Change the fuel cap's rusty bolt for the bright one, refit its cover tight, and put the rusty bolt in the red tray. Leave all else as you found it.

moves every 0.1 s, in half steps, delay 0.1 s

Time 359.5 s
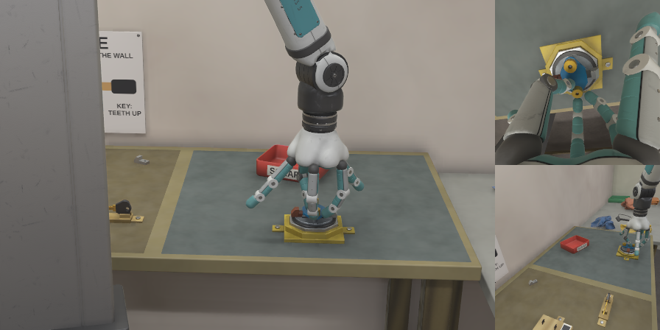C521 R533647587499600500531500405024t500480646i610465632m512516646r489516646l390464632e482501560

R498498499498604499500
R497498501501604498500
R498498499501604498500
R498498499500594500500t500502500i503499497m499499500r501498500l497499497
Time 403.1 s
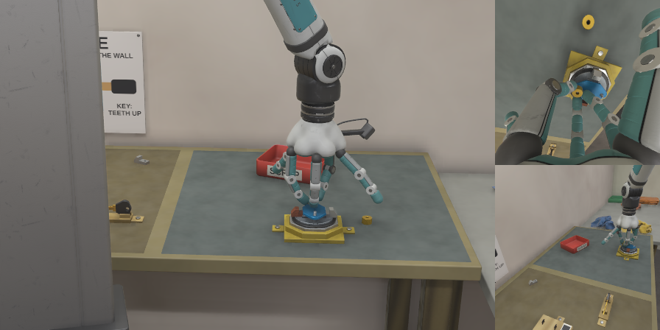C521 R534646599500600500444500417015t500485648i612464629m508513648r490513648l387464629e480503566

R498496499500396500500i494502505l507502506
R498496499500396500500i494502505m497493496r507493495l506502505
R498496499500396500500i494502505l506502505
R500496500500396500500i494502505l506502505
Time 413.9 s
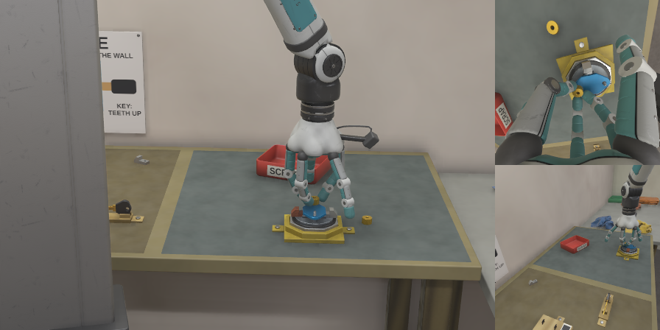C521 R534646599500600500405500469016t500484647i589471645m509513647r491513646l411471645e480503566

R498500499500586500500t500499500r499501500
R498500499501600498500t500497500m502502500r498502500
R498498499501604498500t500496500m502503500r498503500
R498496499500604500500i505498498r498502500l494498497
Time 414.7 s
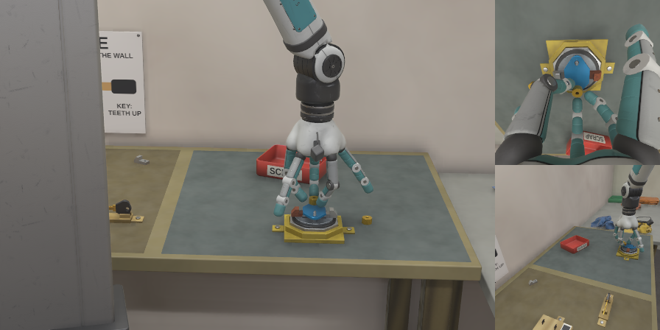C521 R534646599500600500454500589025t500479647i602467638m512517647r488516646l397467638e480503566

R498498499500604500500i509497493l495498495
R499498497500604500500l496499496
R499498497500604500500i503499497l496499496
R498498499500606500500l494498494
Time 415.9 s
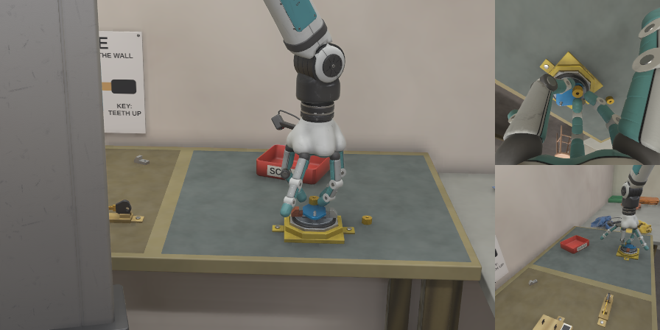C521 R534646599500600500596500471025t500479647i612464629m512516646r488516646l391465632e480503566

R498498499500604500500
R498498499500604500500
R498498499501604498500
R499498497501604498500
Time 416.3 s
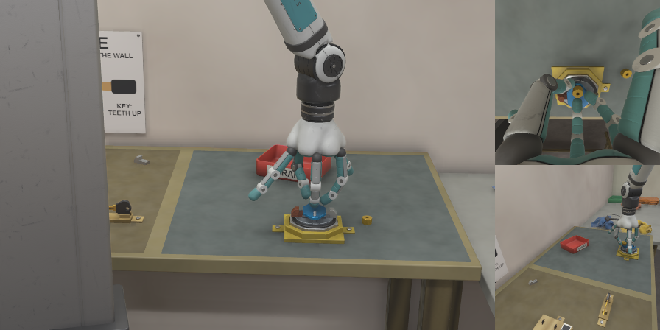C521 R534646599500600500547500412025t500479647i612464629m512516646r488516646l390465632e480503566

R499498497500604500500
R498498499500604500500
R498498499500604500500
R498498499500604500500
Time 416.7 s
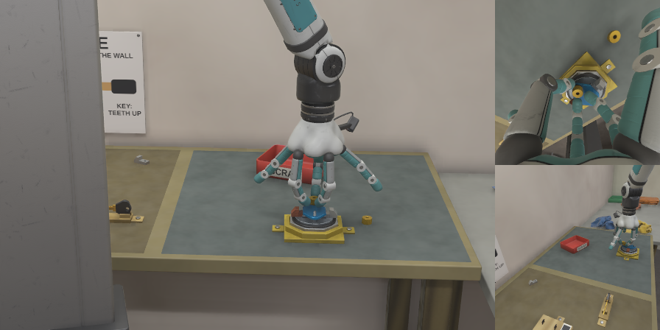C521 R534646599500600500472500404025t500479647i612464629m512516646r488516646l390465632e480503566

R498498499500594500500t500503499m499499500r501499500l497499497
R498498499500554500500t500506499m498496500r503497500
R498498499500512500500
R498498499501490498500t500504500m497496500r503496500
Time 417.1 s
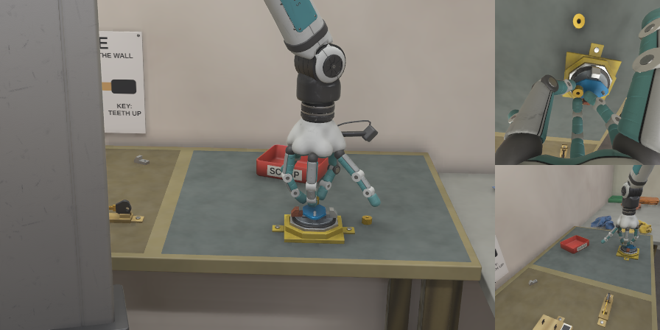C521 R534646599499600500427500432020t500483646i612464629m511515646r489515646l391465632e480503566

R498498499501474498500m497496500r503496500
R499498497500442500500t500499500m500501500r503496500
R499498497500412500500t500502499m499498499r501499499
R498498499500398500500t500506497i499500502m498496497r502498497l498499498
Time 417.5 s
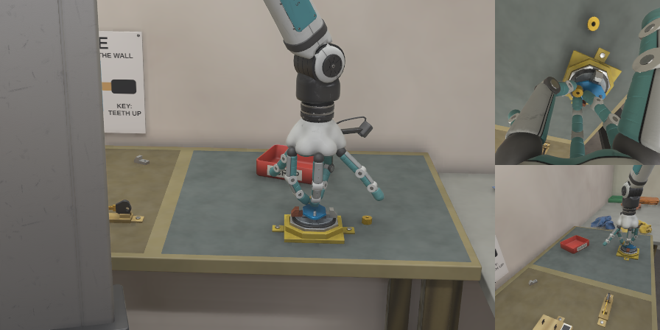C521 R534646599500600500452500412016t500483647i612464629m509514647r491512647l391465632e480503566

R498496499500394500500t500509495i496501503m496493496r504496496l501500501
R498496499500394500500t500509495i494502505m496492496r505495496l504501504
R498496499500396500500t500508496i494502505l506502505
R500496500500396500500i494502505l506502505
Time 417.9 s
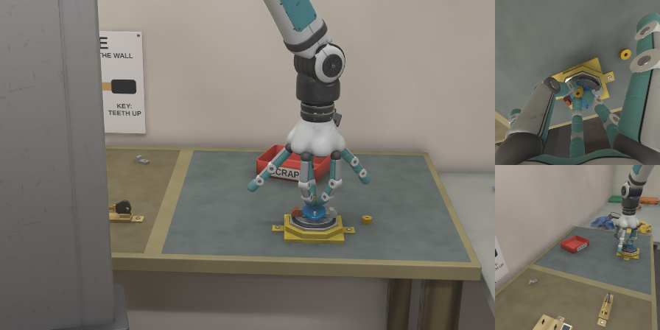C521 R533646599500600500528500404014t500486646i608465633m509513647r491512646l393465635e480503566

R500496500500396500500i494502505l506502504
R498496499500396500500i494502504
R498496499502396501500i494502504
R498496499502396501500i494502504m497492496l505501503
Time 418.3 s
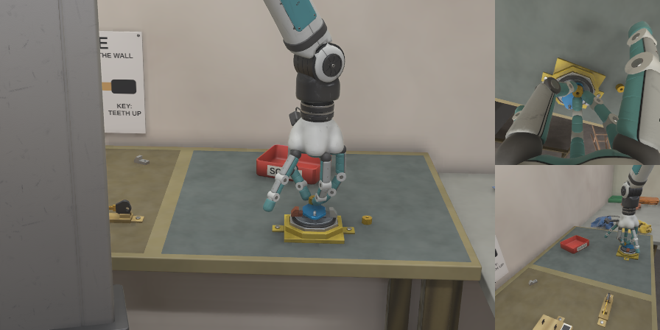C521 R533646599500600500587500451014t500486646i601467638m509513647r491512646l400468640e480503566

R499496497500396500500i493502504l506502504
R498496499500396500500i493502504
R498496499500396500500i493502504
R500496500500396500500
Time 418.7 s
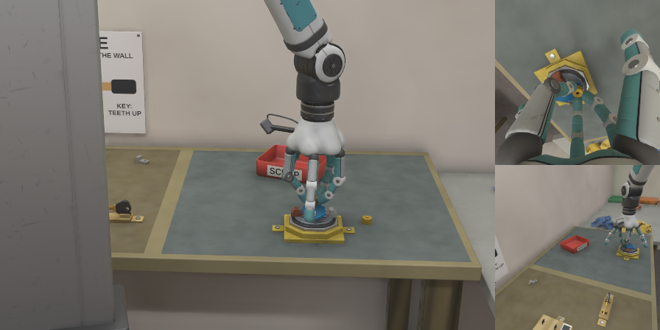C521 R534646599500600500596500526014t500485646i594469642m509513647r491512646l405469643e480503566

R498496499500396500500i496502502
R498496499500396500500
R498496499500394500500
R498496499500394500500
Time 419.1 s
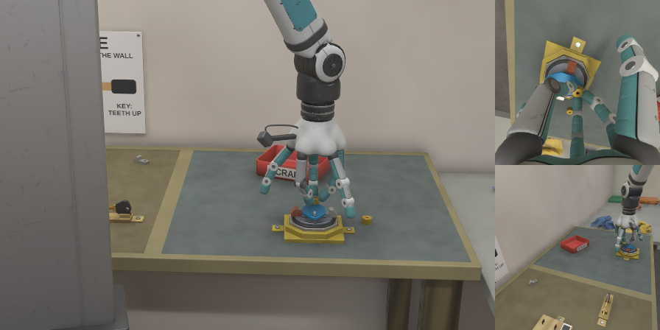C521 R534646599500600500550500587014t500485646i589471645m509513647r491512646l406470644e480503566

R498496499502396501500
R498496499502396501500
R498496499501396498500
R498496499501396498500
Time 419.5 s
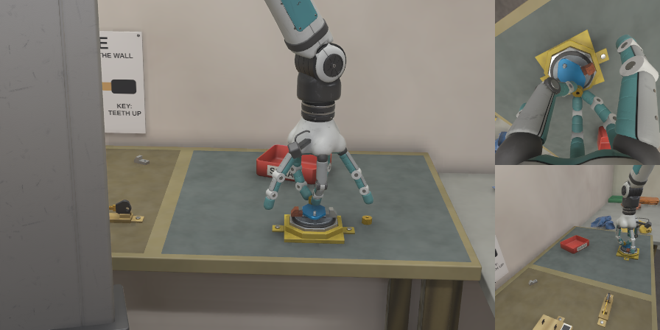C521 R534646599500600500474500597014t500485646i589471645m509513647r491512646l406470644e480503566

R498496499500396500500
R499496497500396500500
R499498497500396500500
R498498499500396500500
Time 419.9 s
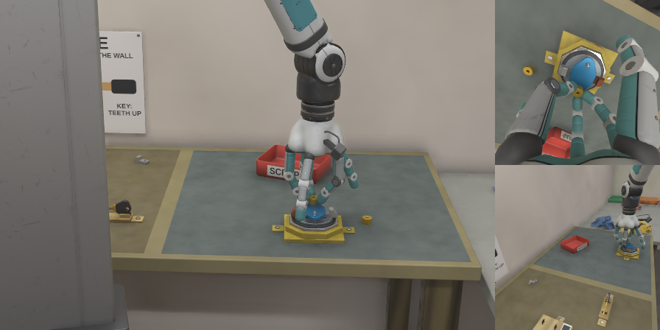C521 R534646599500600500414500551014t500485646i589471645m509513647r491512646l406470644e480503566

R498498499500394500500
R499498497501394498500
R499498497501408498500
R498498499500448500500
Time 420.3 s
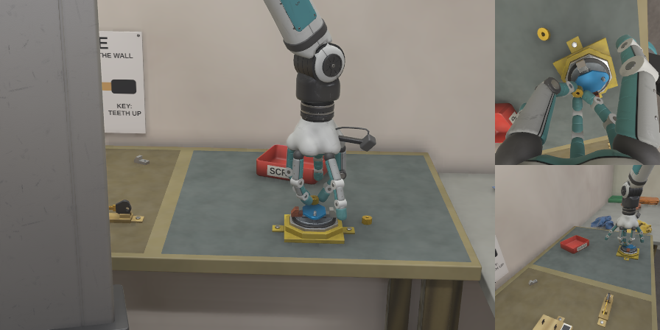C521 R534646599500600500403500476014t500485646i589471645m509513647r491512646l406470644e480503566

hold
hold
R499498497500502500500t500507496m498493496r504496497
R499498497500506500500t500503498m499497498r502498499
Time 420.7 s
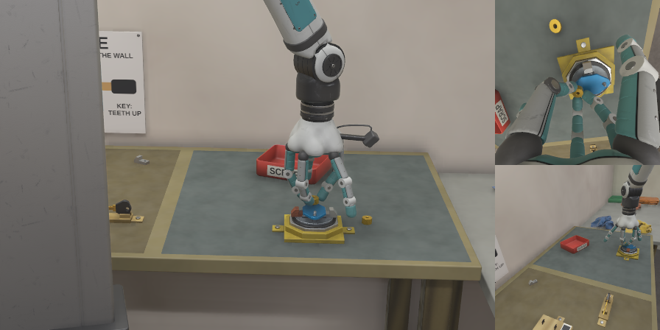C521 R534646599500600500407500462014t500485646i589471645m509513647r491512646l406470644e480503566

R499498497500512500500t500499500m500501500r500501500
R499498497500524500500
R499498497500556500500t500499500m500501500r499501500
R498500499500586500500t500499500m501501500
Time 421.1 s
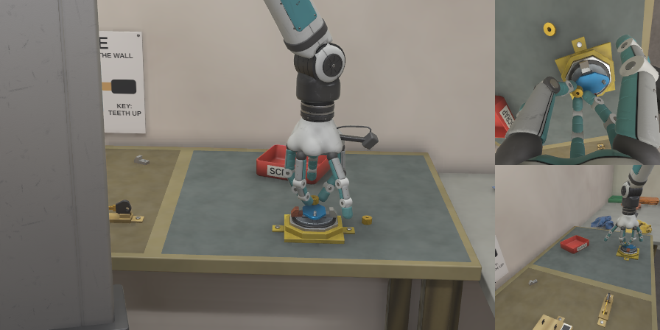C521 R534646599500600500403500477017t500484646i589471645m509514647r491514646l406470644e480503566

R498500499500600500500t500498500m501502500r498501500
R498498499501604498500t500497500m502503500r498502500
R498498499501604498500
R498498499500604500500i511496494l491497494
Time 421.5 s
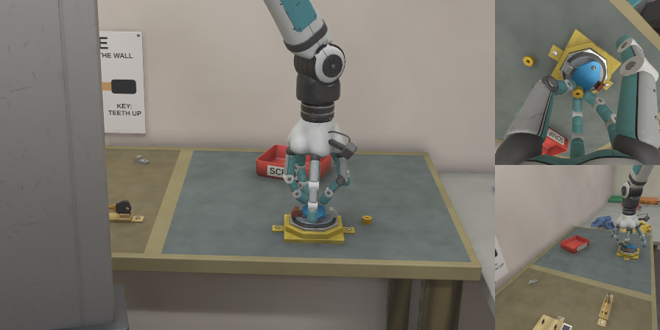C521 R534646599500600500413500549022t500481646i589471645m511516647r489515646l406470644e480503566

R498498499499604502500t500499500i516495491l489497493
R498498499500604500500i514495492l489496493
R498498499500604500500i512496491l491497493
R498498499500604500500i510497492
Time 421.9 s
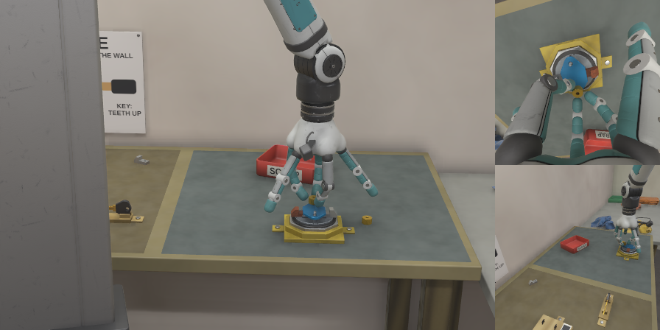C521 R534646599500600500472500596024t500480646i603467637m512517647r488516647l395466637e480503566

R499498497500606500500i508497493l495499496
R499498497500606500500
R498498499500604500500i502499498l496499497
R498498499500604500500l496498496
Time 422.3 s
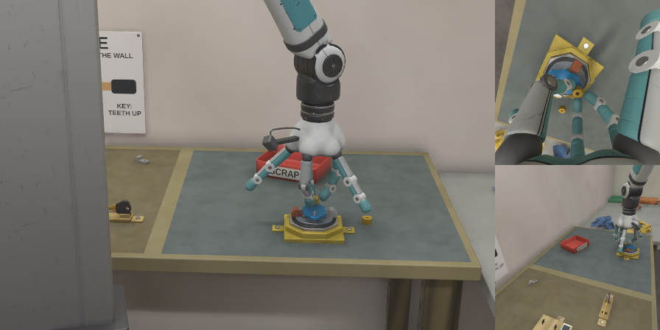C521 R534646599500600500548500588024t500480646i612464630m512517647r488516647l392465633e480503566

R498498499500604500500l496498496
R498498499500604500500
R498498499500604500500
R498498499500604500500l497499497
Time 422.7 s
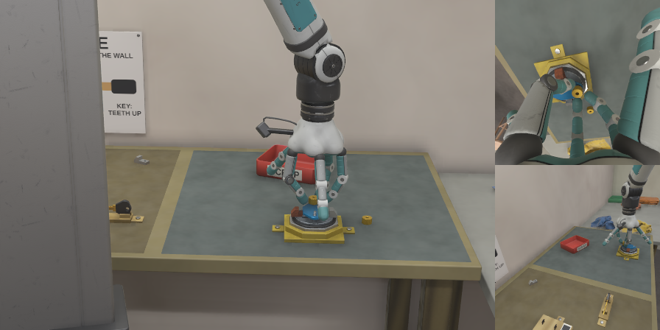C521 R534646599500600500596500528024t500480646i612463630m512517647r488516647l389464631e480503566

R499498497500604500500
R499498497500604500500
R498498499500604500500
R498498499501604498500
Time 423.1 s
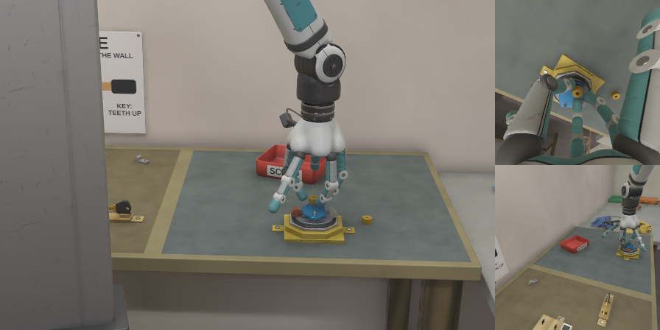C521 R534646599499600500588500453024t500480646i612463630m512517647r488516647l389464631e480503566

R498498499501604498500
R498498499500604500500
R498498499500604500500
R499498497500604500500
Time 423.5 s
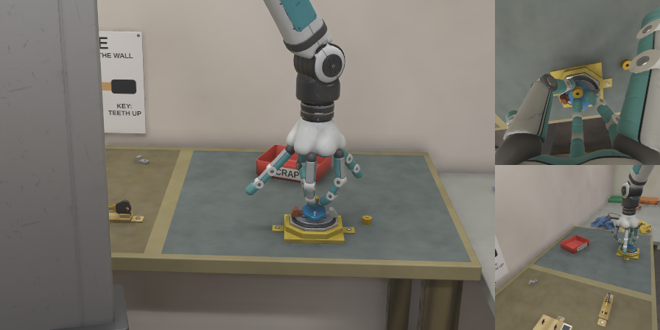C521 R534646599500600500529500404024t500480646i612463630m512517647r488516647l389464631e480503566

R498498499500604500500
R498498499500604500500
R498498499500604500500
R499498497500594500500t500502500m499498500r501499500l498500498
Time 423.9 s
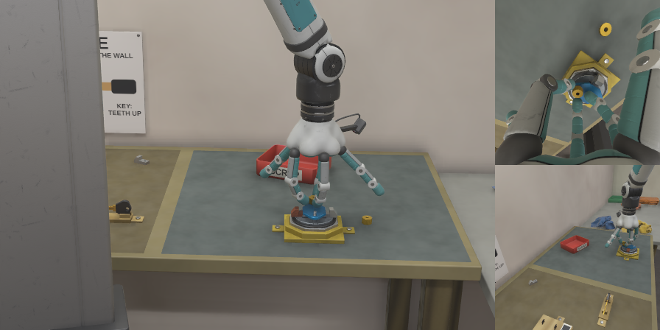C521 R534646599500600500454500411024t500480646i612463630m512517647r488516647l389464631e480503566

R499498497500554500500t500505500m497495500r503496500
R498498499500514500500
R498498499500490500500t500505500m497495500r503496500
R498498499500474500500m497495500
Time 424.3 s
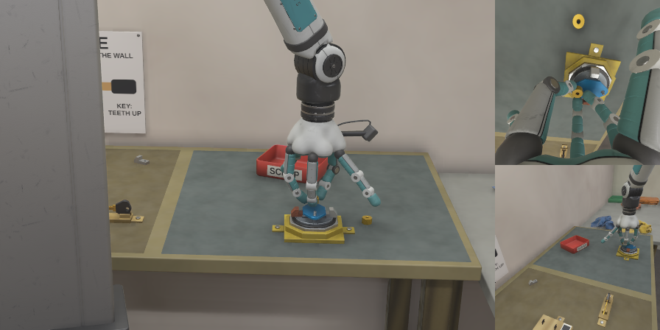C521 R534646599500600500428500431017t500484647i612463630m510513647r490513647l390464632e480503566

R498498499500440500500t500502498m498497498r502498498l498499498
R498498499500410500500t500505496i497501503m497495496r503496496l499499499
R498498499501398498500t500509494i494502505m496493494r505494495l503501502
R500496500501396498500l506502505
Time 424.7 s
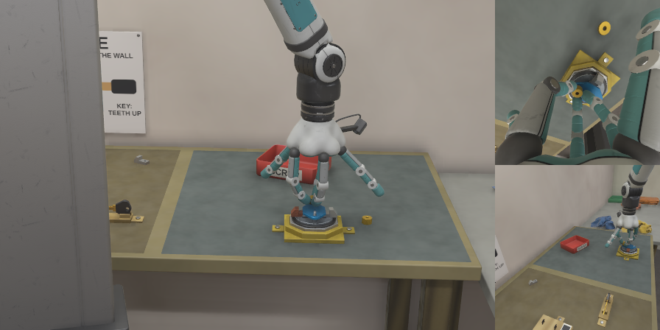C521 R534646599500600500470500405015t500484646i612464630m509512647r490512646l390464632e480503566

R498494499500396500500t500508496i494502505l507502505
R498496499500396500500i494502505l506502505
R498496499500396500500i494502505l506502504
R498496499500396500500i494502504l506502504
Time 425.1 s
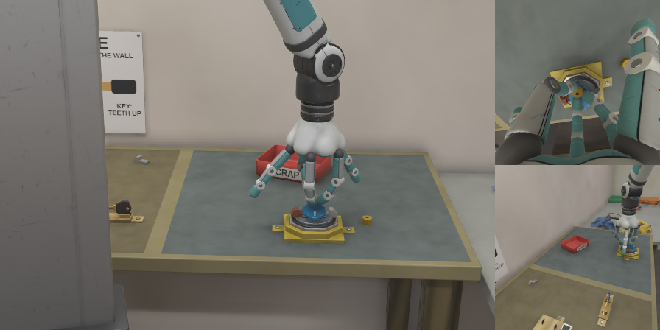C521 R534646599500600500546500411014t500485646i604466637m508512646r491512646l397466637e480503566

R498496499500396500500i494502504l506502504
R498496499500396500500i495502503l507502504
R498496499500396500500i494502503r505495497l506502504
R498496499500396500500
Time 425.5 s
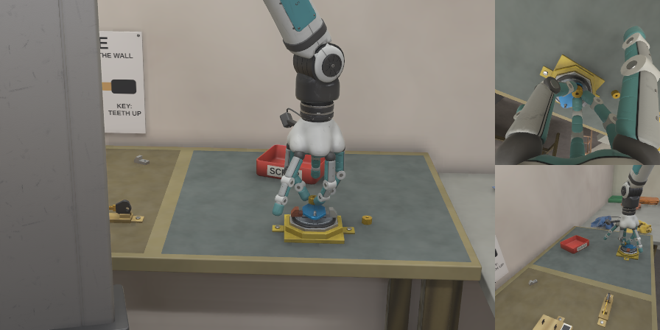C521 R534646599500600500595500469014t500485646i598468641m508512646r491512646l404469642e480503566

R499496497500394500500i495502503l504501502
R499496497500394500500i495502502l501500500
R500496500500396500500
R498496499500396500500i497501501l501500500
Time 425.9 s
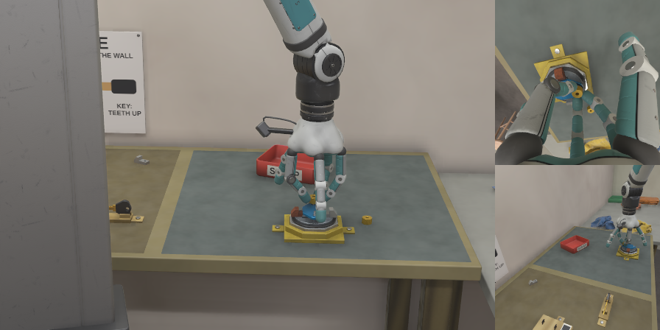C521 R534646599500600500589500545014t500485646i591471644m509512646r491512646l408470644e480503566

R498498499500396500500l503501501
R498498499500396500500
R499498497500396500500
R499498497500396500500
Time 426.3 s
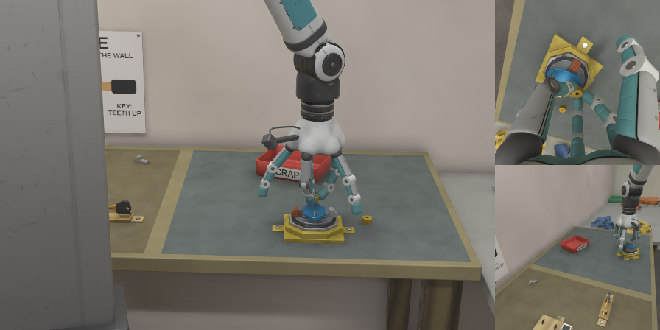C521 R534646599500600500532500595014t500485646i589471645m509512646r491512646l410471645e480503566

R498498499500396500500
R498498499500396500500
R498498499500396500500
R498498499500396500500
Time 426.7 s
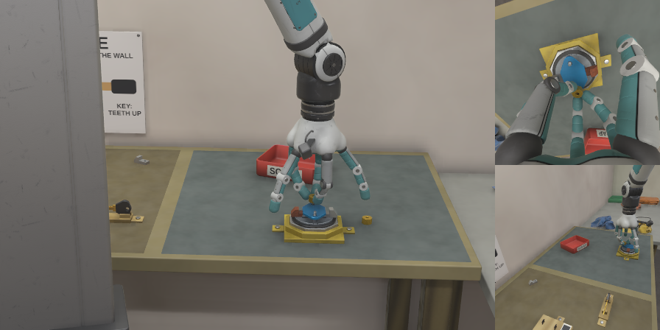C521 R534646599500600500456500590014t500485646i589471645m509512646r491512646l411471645e480503566

R498498499500396500500
R498498499501396498500
R498498499501396498500
R498498499500396500500
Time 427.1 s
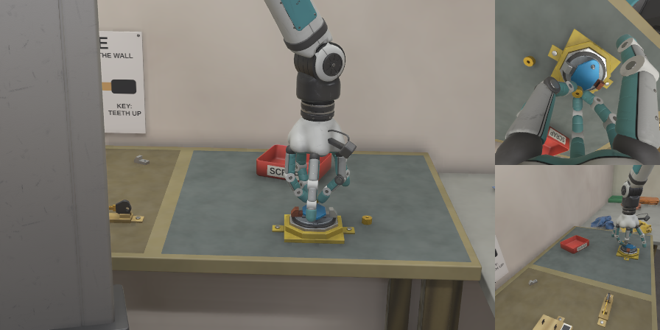C521 R534646599500600500406500533014t500485646i589471645m509512646r491512646l411471645e480503566

R499500497500396500500m496494497r503494497
R499500497500408500500
R498498499500446500500
hold
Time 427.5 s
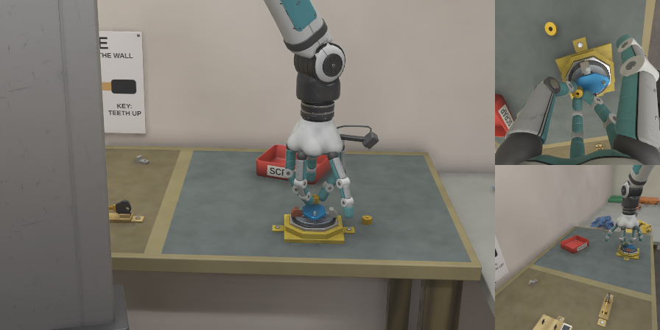C521 R534646599500600500406500465014t500485646i589471645m509512647r491512646l411471645e480503566

hold
R499496497
R499492497
hold
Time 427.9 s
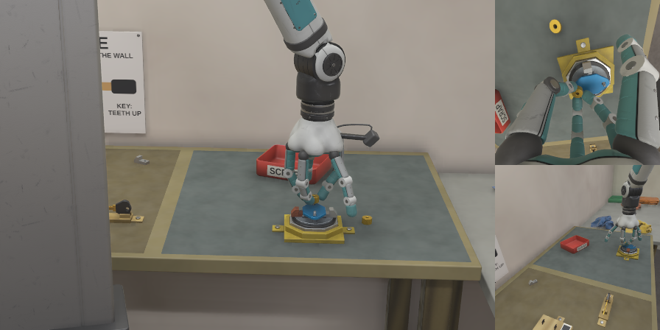C521 R534646599500600500407500462014t500485646i589471645m509512647r491512646l411471645e480503566

hold
hold
R498490499
R500482500500504500500
R507476505500526500500
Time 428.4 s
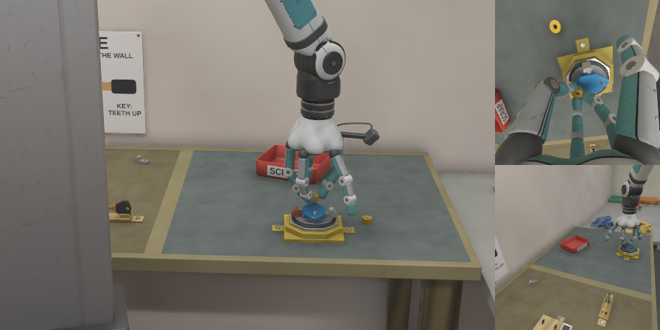C521 R534645599500600500407500462014t500485646i589471645m509512647r491512646l411471645e480502566

R516476508500552500500
R525482513500578500500
R531492515500596500500
R534498517500604500500
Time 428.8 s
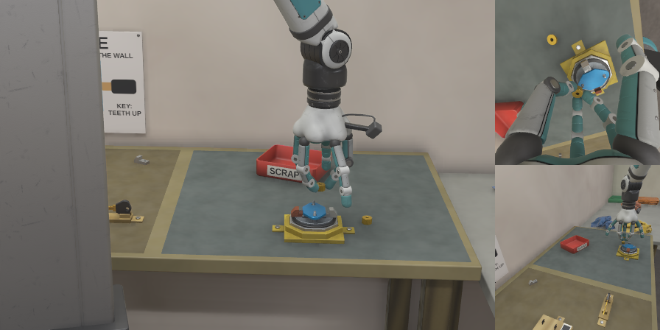C521 R537640601500600500400500497014t500485646i589471645m509512647r491512646l411471645e480501565

R534498517500606500500
R534498519501606498500
R534498519501606498500
R534498519500606500500m497493496r504494497
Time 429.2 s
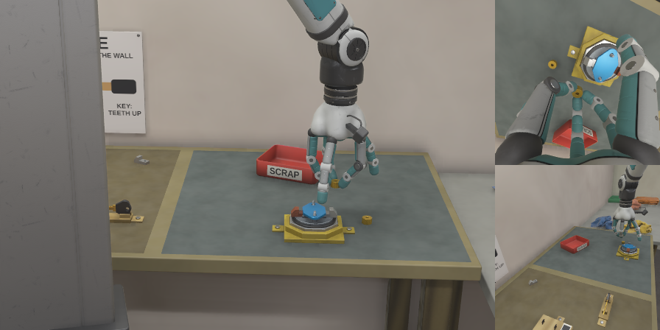C521 R545640605500600500427500569014t500485646i589471645m509512647r491512646l411471645e482506567

R534498517500606500500
R534498517500606500500
R534498517500606500500
R531510515501602498500
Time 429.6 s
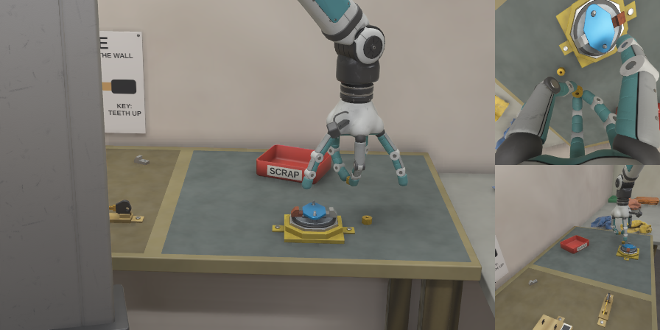C521 R553640609500600500498500600014t500485646i589471645m509512646r491512646l411471645e485513568

R529530515501592498500
R519550511500566500500
R509562505500532500500
R500558500
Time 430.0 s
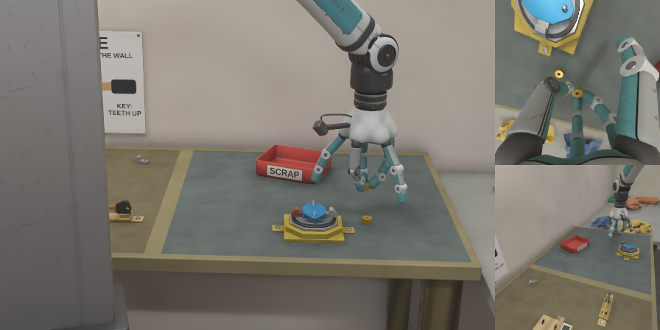C521 R559646613500600500559500581014t500485646i589471645m509512646r491512646l411471645e489523570

R499542497
R499524497
R498512499
hold
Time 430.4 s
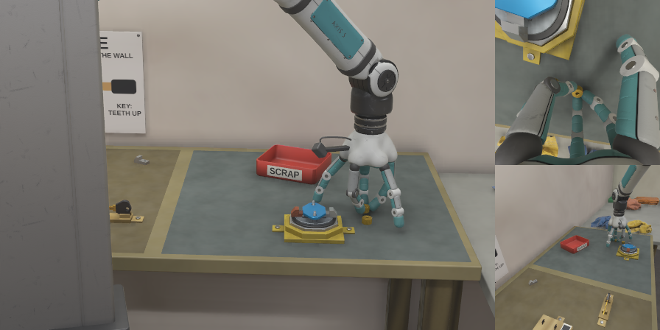C521 R559657613500600500562500578014t500485646i589471645m509512646r491512646l411471645e491530571

hold
hold
R499498497
hold
R499498497
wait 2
R499498497500502500500t500504498m498497498r502497498
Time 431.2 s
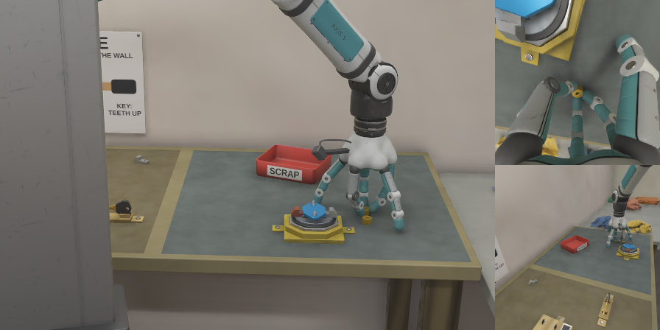C521 R559657613500600500562500578014t500485646i589471645m509512646r491512646l411471645e491531571

Rt500501500m500499500r500499500
R499496497t500499500m500501500r500501500
Rm501501500r499501500
R498492499t500499499
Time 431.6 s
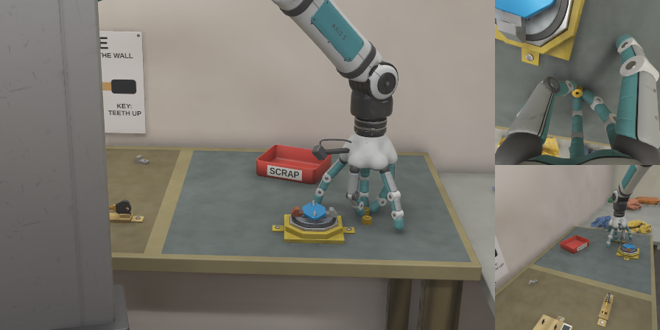C521 R559657612500600500563500578016t500483647i589471645m510513647r491513647l411471645e491531571

R498486499m501501500r499501500
R498480499t500496500m502503500r497503500
R498472499t500499500m501501500r499501500
R498454499t500495501i510497495m503504500r497504500l490497495
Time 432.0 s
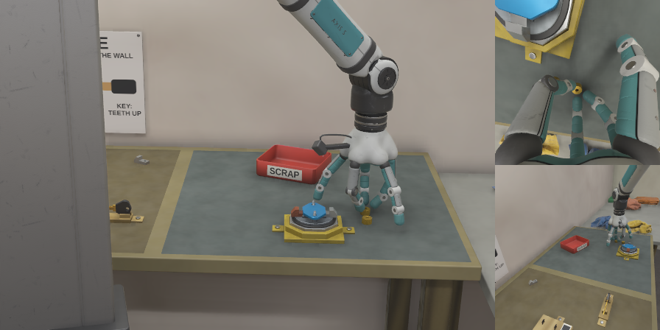C521 R559654613500600500563500578021t500481646i589471645m511514647r489514647l411471645e491529571

R497438497500504500500t500493500i513496492m504506500r496506500l484495491
R487438489500534500500t500490500i513496492m506509500r494509500l484495490
R475448480500566500500t500488500i513496491m507510500r493510500l487496491
R466470477500588500500t500488500m507510500r493510500l491497492
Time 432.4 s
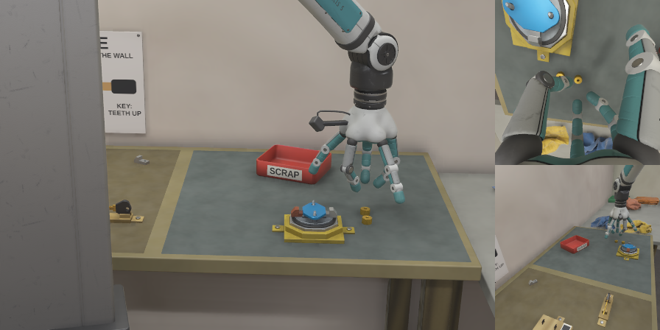C521 R558643611500600500575500566036t500473646i601467638m515521647r485521647l396466637e488520570

R463488474500598500500t500488500i507497494m507510500r493510500l493498494
R461498473500602500500i506498495m506508500r494508500
R461498473500604500500l496499496
R461498473500604500500r498503500
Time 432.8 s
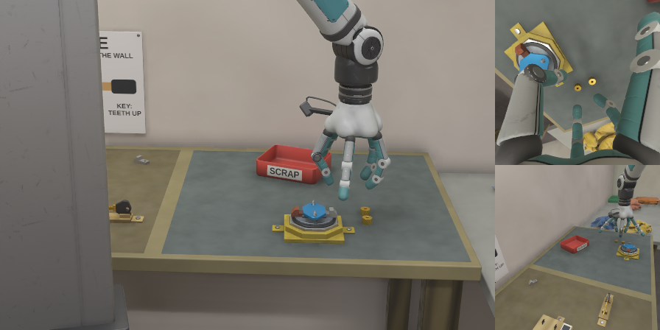C521 R550640606500600500600500499062t500460646i611464631m523531647r477531647l390464632e485510567

R463498474500604500500
R461498473502604501500l498499498
R461498473502604501500
R463498474500602500500
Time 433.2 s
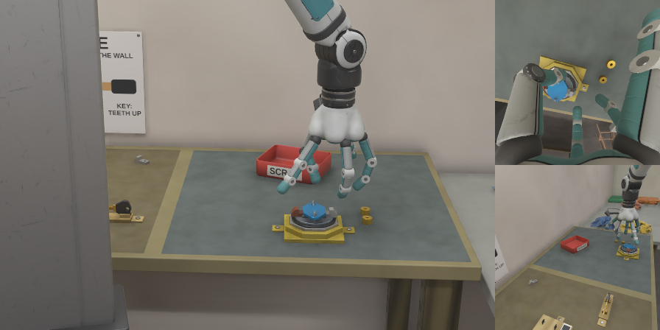C521 R542640600500600500570500429066t500459646i613464629m524533647r476533647l390464632e482504565

R464500476499596502500l496499496
R469502480499582502500
R474508482500566500500
R485516488500538500500
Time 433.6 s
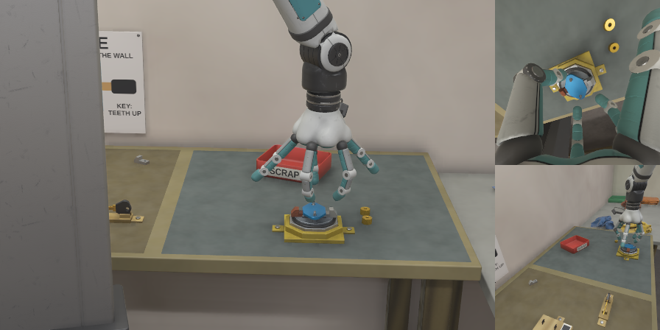C521 R535641596500600500511500401066t500459646i613464629m524533647r476533647l390464632e479500563

R493520495500514500500l497499497
R496514499
Rl496499496
R498498499500500500500
